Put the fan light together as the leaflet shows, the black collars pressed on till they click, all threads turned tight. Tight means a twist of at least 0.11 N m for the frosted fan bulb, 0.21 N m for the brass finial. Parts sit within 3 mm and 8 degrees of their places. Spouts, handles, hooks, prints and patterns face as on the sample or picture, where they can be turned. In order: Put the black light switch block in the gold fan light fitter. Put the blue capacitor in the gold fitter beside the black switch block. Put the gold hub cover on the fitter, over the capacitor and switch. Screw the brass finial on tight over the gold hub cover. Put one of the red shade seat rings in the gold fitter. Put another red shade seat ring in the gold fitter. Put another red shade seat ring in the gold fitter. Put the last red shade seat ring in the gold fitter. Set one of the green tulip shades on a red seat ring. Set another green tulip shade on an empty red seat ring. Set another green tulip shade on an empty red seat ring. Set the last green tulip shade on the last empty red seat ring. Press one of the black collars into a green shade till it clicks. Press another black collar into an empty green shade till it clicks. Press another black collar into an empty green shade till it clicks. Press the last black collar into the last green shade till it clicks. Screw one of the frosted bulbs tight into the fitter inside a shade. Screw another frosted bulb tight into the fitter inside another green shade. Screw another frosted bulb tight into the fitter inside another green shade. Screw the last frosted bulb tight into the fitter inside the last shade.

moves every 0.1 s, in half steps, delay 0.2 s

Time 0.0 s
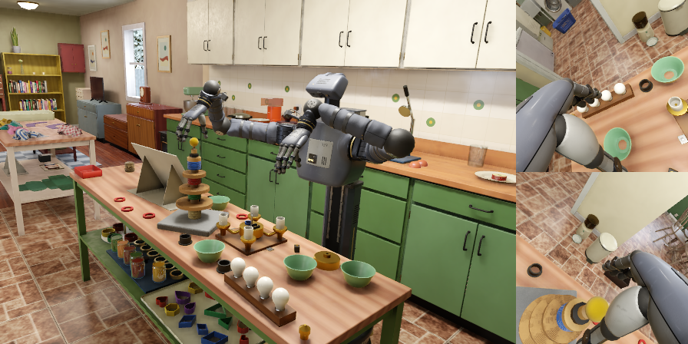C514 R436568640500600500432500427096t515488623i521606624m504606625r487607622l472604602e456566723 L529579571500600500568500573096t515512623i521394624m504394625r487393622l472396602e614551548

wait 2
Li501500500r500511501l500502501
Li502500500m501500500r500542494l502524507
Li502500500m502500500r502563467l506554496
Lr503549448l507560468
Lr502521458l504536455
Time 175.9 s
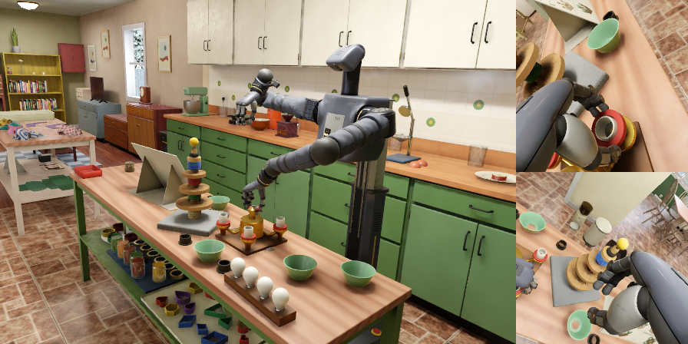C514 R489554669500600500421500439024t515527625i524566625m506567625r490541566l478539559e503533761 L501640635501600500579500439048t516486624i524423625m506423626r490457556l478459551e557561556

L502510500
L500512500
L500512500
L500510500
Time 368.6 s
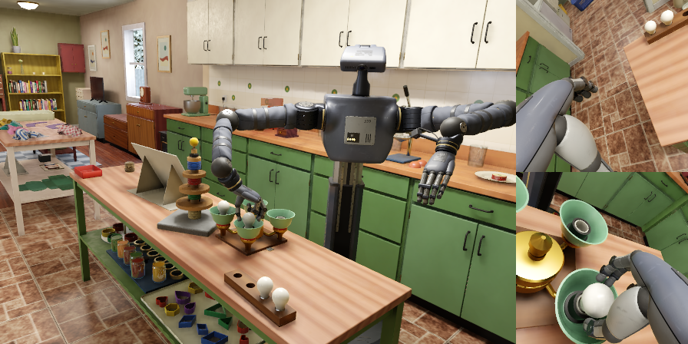C514 R496630578500600500596500528054t515512624i524581625m506582625r490540562l479539556e470550640 L632585523500600500563500578096t515522617i521384618m504383619r488383616l472388597e715527584

Rt500504500i500495500m500495500
Rt500499500i500498500m500495500
Rt500501500i500499500m500499500
Rt500506499i499498499m500499499r500500499l500500499
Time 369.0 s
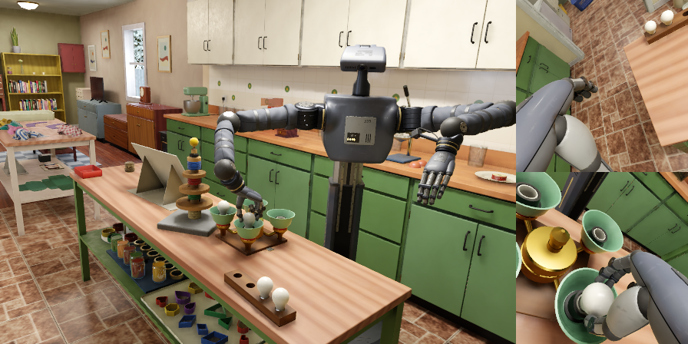C514 R496629578500600500588500548044t515516624i524575626m506575626r490540566l479539559e472551634 L632585523500600500563500578096t515522617i521384618m504383619r488383616l472388597e715527584

R500500500500506500500t501511498i499496499m500497498r500500497l500500498
R500500500500540500500t501516497i499493499m500494498l501500497
R500500502500582500500t501517497i499491499m500492498r500500497
R500500502500606500500t501517497r500500497l501501497
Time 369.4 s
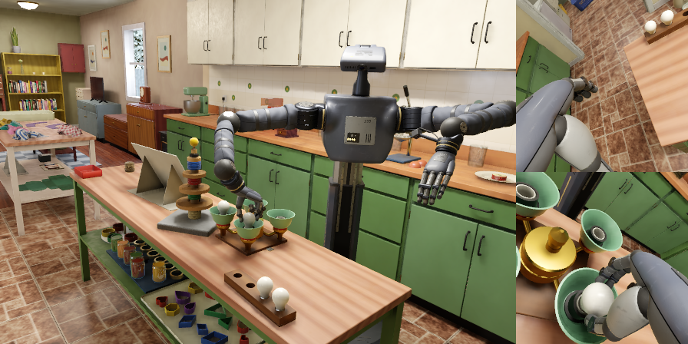C514 R496630578500600500590500543042t515518624i524575625m506575625r490540564l479539558e472551634 L632586523500600500563500578096t515522617i521384618m504383619r488383616l472388597e715528584

R500500502500610500500r500500497
R500500500500612500500t504517497m500492498r500500497l500500498
R500500498498608500500t505513498i499493499m500493499l500500498
R502498500498574500500t504505500i499498500m500497500r500500501l501500500
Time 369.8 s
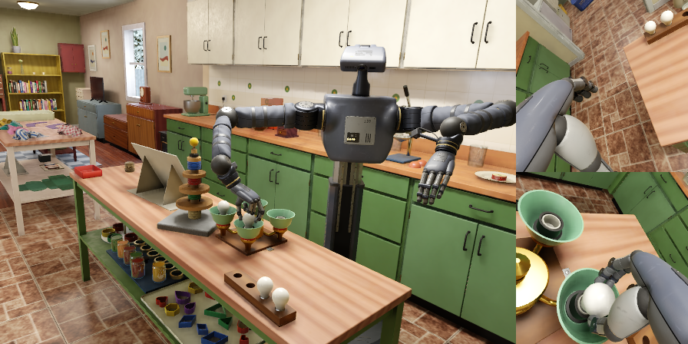C514 R496630578500600501595500470040t511519624i524574625m506575625r490540560l479540555e469548650 L632585523500600500563500578096t515522617i521384618m504383619r488383616l472388597e715528584

Rt504498500i500501500m500501500l500500501
R502498502500474500500t505497501i500502500m500503500
R502498500500430500500t503497500i500503499m500504499l500500501
R502498498500436500500t501496500i500504500m500504500
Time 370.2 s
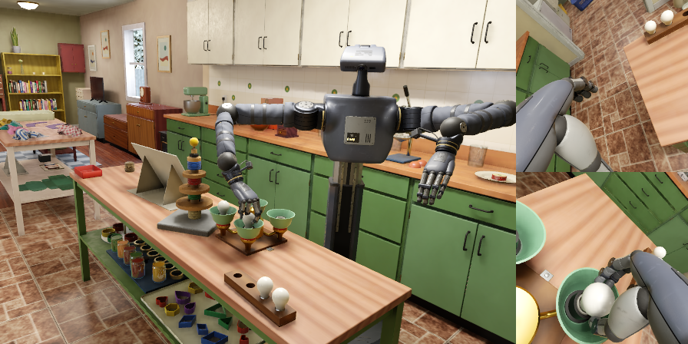C514 R496630578500600500576500435043t510517624i524575626m507576625r491540561l479539554e469545661 L632585523500600500563500578096t515522617i521384618m504383619r488383616l472388597e715528584

R500500498500466500500t501496500i500505500m500504500r500500502l500500502
Rt502498500r500500503l500500503
Rr499501503
Rt502500500r500500502l500500502
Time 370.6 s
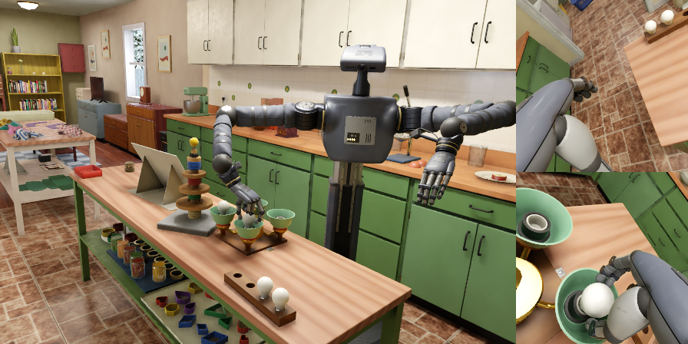C514 R496630578500600500594500466052t512513624i524580625m507580625r491540562l479539556e469547653 L632586522500600500563500578096t515522617i521384618m504383619r488383616l472388597e715527584

Rt501506500i499495500m500495500r500500502l500500502
hold
R500500500i500495500m500495500
Rt500499500i500495500m500495500
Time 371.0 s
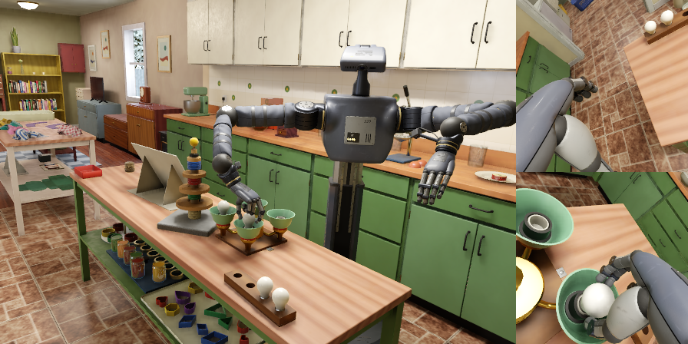C514 R496630578500600500594500466048t515515624i524578625m507578625r490540565l479539559e469547653 L632586523500600500563500578096t515522617i521384618m504383619r488383616l472388597e715528584

Ri500495500m500495500
Rt501502500i500499500m500499500
Rt501510499i500498499m500498499r500500499l500500499
Rt501517498i499495499m499495498r500500497l501500497
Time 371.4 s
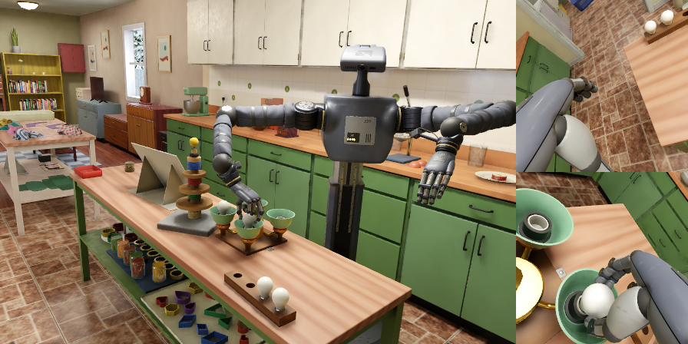C514 R497630578500600500594500466044t515515624i524574626m507574625r490540566l479539560e469547653 L632586523500600500563500578096t515522617i521384618m504383619r488383616l472388597e715528584

R500500502500504498500t501518497i499493499m499493498
R500498500500512498500t501518497i499491499m500491498r500500497l501501497
R502498500500520500500t502517497r500500497
R502498500500524500500l500500498
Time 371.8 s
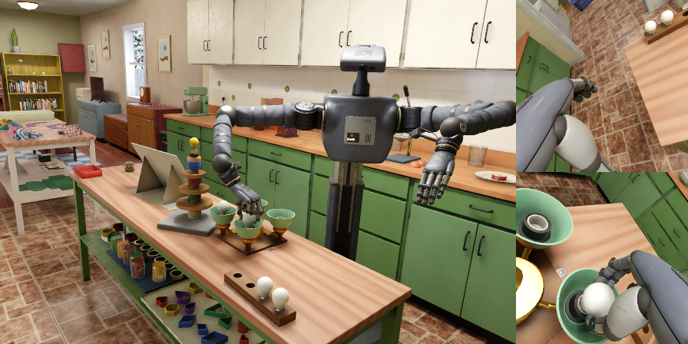C514 R496630578500600500593500464041t514518624i524574625m506575625r490540563l479539557e469547653 L632585523500600500563500578096t515522617i521384618m504383619r488383616l472388597e715528584

R500500500500524500500t505517497r500500497l500500498
R500500498498524500500
R500498498498526500500t509517497m499490497r500501497l500501498
R500498500500526500500
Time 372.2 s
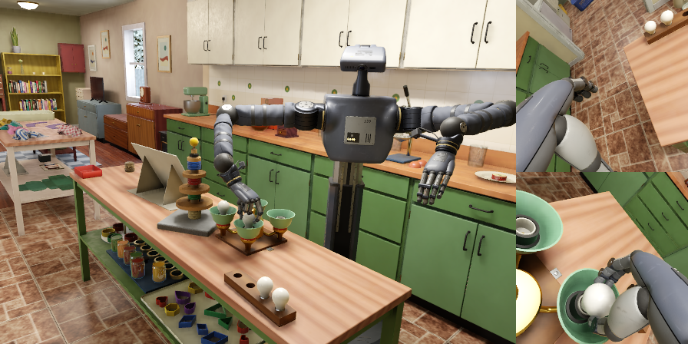C514 R496630578500600500586500450040t510518624i524573625m507575625r491540559l479540554e469546657 L632585523500600500563500578096t515522617i521384618m504383619r488383616l472388597e715528584

R502498502500520500500
R502498502500512500500t511518497r499501499l500501498
hold
hold
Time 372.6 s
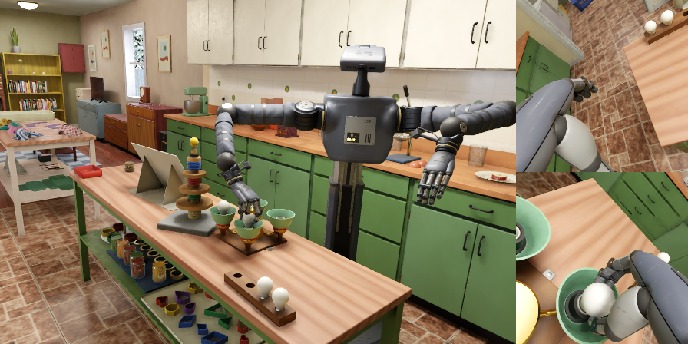C514 R496630578500600500578500437040t510519624i525573626m507574625r491541557l479541552e469545660 L632586523500600500563500578096t515522617i521384618m504383619r488383616l472388597e715528584

Rt512518497i498492498r500501499
hold
hold
R502496502
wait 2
Rt509515498i498494499m499493498
Rt503506500i499498500m500497500
Rt500499500i500501500m500501500
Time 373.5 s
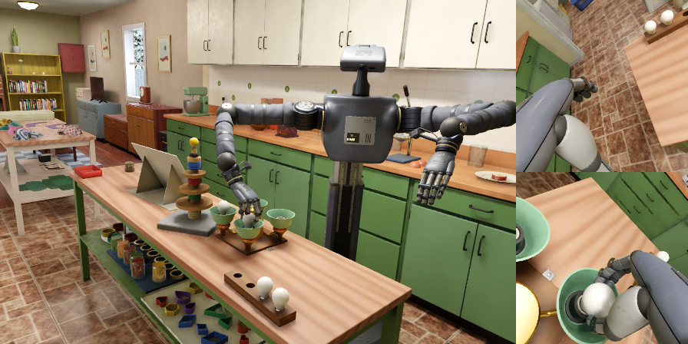C514 R496630578500600500578500437040t513518624i524573625m506574625r490543556l478542551e469545660 L632586523500600500563500578096t515522617i521384618m504383619r488383616l472388597e715528584

R500496500t500498500i500502500m500502500
Rt500497500i500503500m500503500
Rt500497500i500504500m500504500
Rt501496500i500505500m500505500r500498503l500499501
Rt502498500i500504500r500498506l500498505
